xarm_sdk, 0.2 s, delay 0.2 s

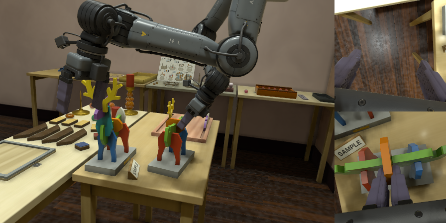R 234 7 146, 54 -7 -84, -14 -99 0, 11. L 424 400 284, 22 1 -98, -33 -94 -8, 94. Base. Camera 77 986 452, 21 -94 -25, -97 -23 6
right.set_servo_cartesian([234.5, 6.7, 145.6, -179.7, -33.1, -8.1])
right.set_gripper_position(97)
left.set_servo_cartesian([423.7, 400.3, 284.1, -175.2, -11.9, -20.1])
left.set_gripper_position(850)
base.move(0.0, 0.0, 0.0)

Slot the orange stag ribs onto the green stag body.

right.set_servo_cartesian([233.7, 5.6, 134.1, -179.9, -32.8, -7.9])
right.set_gripper_position(4)
left.set_servo_cartesian([423.6, 400.0, 284.1, -175.2, -11.9, -20.1])
base.move(0.1, 0.1, 0.0)
